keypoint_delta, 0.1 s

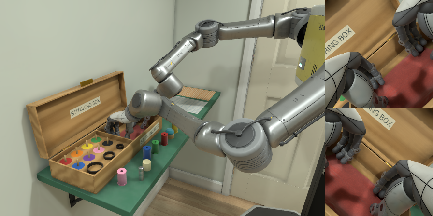R -94 471 921, -15 99 4, -95 -15 27, 22, tips 15 30 135, 25 68 135, 7 68 136, -11 68 132. L -150 472 806, -12 99 8, 81 15 -56, 24, tips 15 -29 134, 24 -69 135, 6 -69 135, -11 -70 132. Base. Camera 498, 1 39 92, 100 -3 0

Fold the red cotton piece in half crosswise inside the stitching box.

R494501502513500497497500501t499494500i500504500m500504500r500504500 L495501504514501490496500502t499508500i500495500m500495500r500495500
